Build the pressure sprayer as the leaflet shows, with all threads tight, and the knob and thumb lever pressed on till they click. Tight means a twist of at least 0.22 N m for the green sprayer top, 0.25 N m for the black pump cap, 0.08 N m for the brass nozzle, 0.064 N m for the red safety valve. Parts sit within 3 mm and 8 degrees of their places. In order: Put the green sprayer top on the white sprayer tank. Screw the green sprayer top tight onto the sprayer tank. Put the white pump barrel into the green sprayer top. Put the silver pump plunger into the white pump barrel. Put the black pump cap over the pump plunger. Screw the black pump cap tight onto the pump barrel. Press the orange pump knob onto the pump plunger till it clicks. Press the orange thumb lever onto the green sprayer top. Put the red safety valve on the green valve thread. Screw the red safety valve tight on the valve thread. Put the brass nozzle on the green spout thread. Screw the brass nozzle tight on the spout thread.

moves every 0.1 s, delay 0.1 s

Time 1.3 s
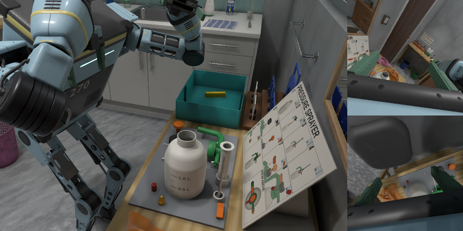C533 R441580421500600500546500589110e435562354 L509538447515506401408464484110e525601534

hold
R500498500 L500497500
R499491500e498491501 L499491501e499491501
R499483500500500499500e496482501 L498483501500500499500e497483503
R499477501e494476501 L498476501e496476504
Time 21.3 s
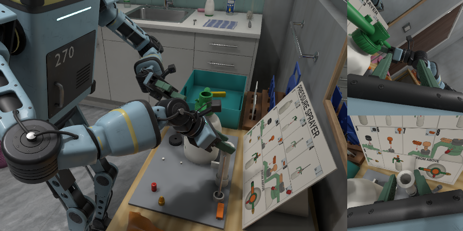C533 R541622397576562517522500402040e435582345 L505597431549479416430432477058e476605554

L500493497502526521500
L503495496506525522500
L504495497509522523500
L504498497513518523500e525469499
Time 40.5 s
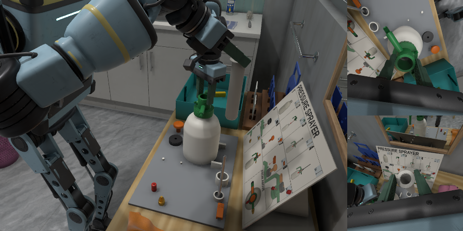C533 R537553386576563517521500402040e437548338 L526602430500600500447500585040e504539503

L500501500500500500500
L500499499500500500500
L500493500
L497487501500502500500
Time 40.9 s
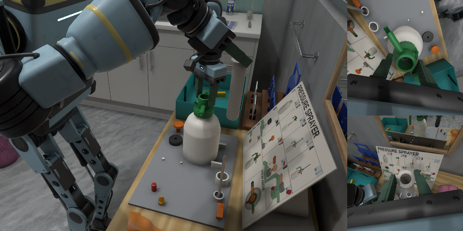C533 R538553386576562517521500402040e437548337 L526602429500600500447500585054e504538503

L495480503500505500518
L488487506500511500500
L480502510500517500500
L471519515500525501500
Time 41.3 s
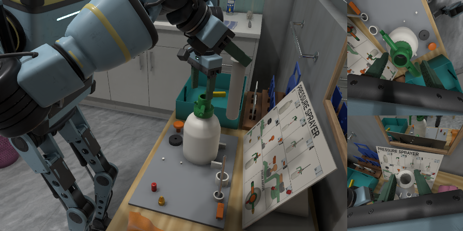C533 R538553386576562517521500402040e437548338 L522597431500600500458500591072e504535506

R498501504500498500500 L465531519500531501500
R485503522500491501500 L462543522501533501500e505515519
R474506542500484502500 L461563526505535503500
R507501493500502500500 L504501499500500500500
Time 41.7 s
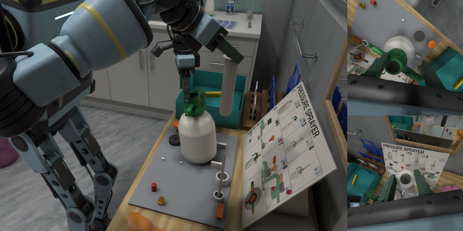C533 R532553393574563523530500405040e437548337 L510599435505600492494508599073e505535516

R522498472
hold
hold
hold
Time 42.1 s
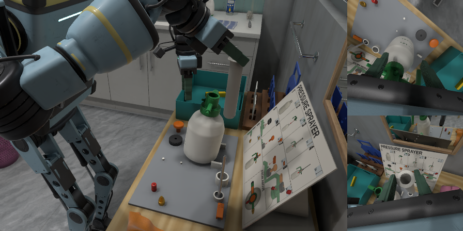C533 R537553388575563520526500403040e437549337 L512599435505600491494509599072e506536517

hold
hold
hold
hold
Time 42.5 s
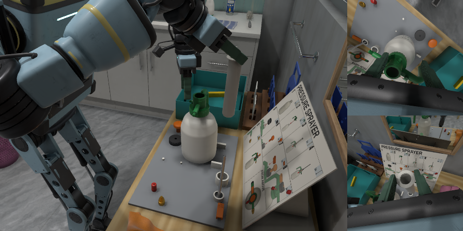C533 R536552389575563520525500403040e437548337 L511599435504600492494508600072e506535516

hold
hold
R488521500502502492500 L493522512502513500500
R475540500503504485500 L486543523504526500500
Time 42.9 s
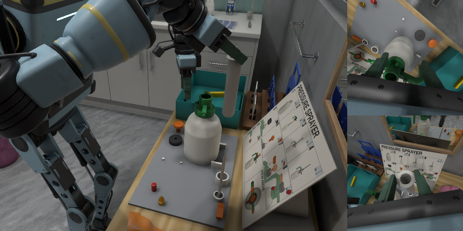C533 R536552389575563520525500403040e437548337 L511599435504600492494508600072e506535516

R468548500504504482500 L486555523505531501500e502525510
R468543500504503481500 L490554516504531500500e500524503
R470543501504503483500 L493553512503529501500e500526499
R472543501504503484500 L494552510503526501500
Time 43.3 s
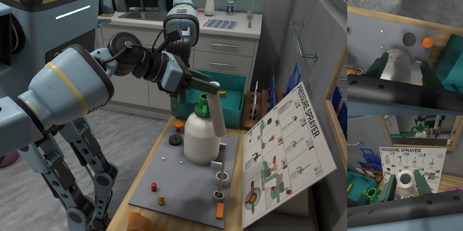C533 R522572389591537518519499402040e419565329 L506623444502600498541501591072e506545520

R476534502504500483500 L497548508502525501500
R480525505504497482500 L496547508502524501500
R489509511503490482500 L496535506502518500500
R501489517502482483500 L499516503501508500500
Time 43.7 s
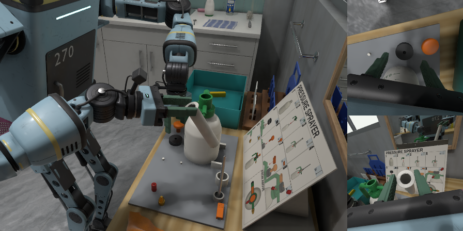C533 R512585391597512522522501402040e402582329 L504644448500600501571499570072e506556519

R511474520500476487500
R516468520498475490500
R518463519497475492500
R516464518496476494500
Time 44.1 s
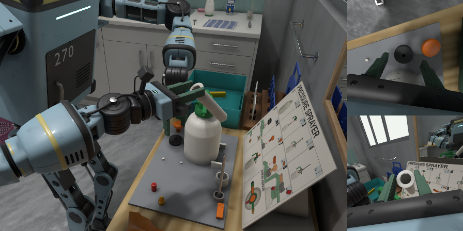C533 R516574400584495554553494416040e404581329 L504645448500600501574499567072e506558518

R515466517494477496500e535460499
R514468516493477497500e536467505
R515468518491475498500e541465511
R517464520488473499500
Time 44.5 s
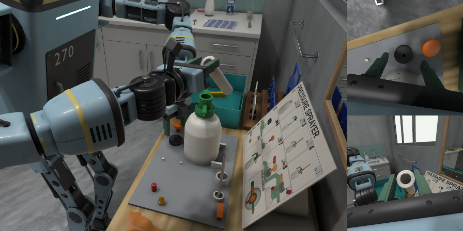C533 R523560407560497580579484441040e419565329 L504645448500600502574499568072e506559518

R516463520486473501500
R514468518485475503500
R511476518483477504500
R506488522480478505500
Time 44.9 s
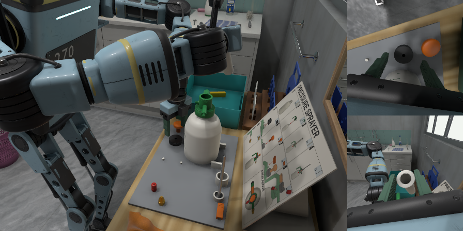C533 R530545415524516596596478480040e440548340 L504645448500600502574499568072e506559518

R500500526478478507500
R493516530476479509500
R488529531475481509500
R488536526479485508500
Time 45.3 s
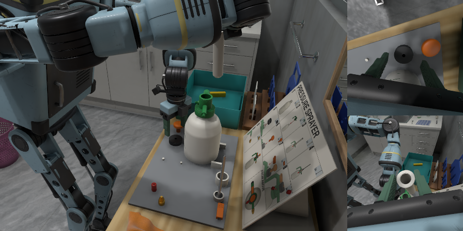C533 R530546425494544589598487513040e458534364 L504645448500600502574499568072e506559518

R491533518484489506500
R495520508
R498506502
R499500499500500500500
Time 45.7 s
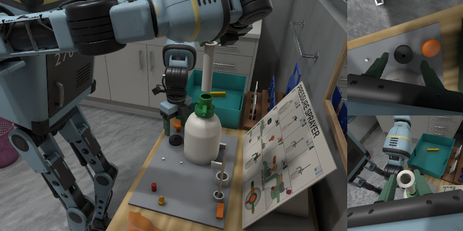C533 R526559433475563574595501531040e464533378 L504646448500600501574499568072e506559518

R500500500
hold
hold
hold
